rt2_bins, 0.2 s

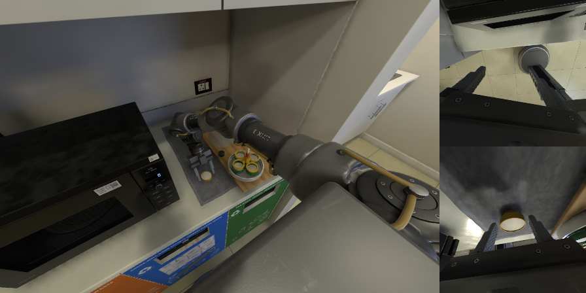R 524 -215 932, -47 -2 -88, 2 -100 1, 66. L 350 330 1312, 0 0 -100, -34 -94 0, 110. Base. Head -32 46. Camera 119 -42 1578, 59 -37 -72, -53 -85 0

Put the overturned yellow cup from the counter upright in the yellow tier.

0 128 128 128 128 128 128 103 128 128 128 128 128 128 0 128 128 128 128 128
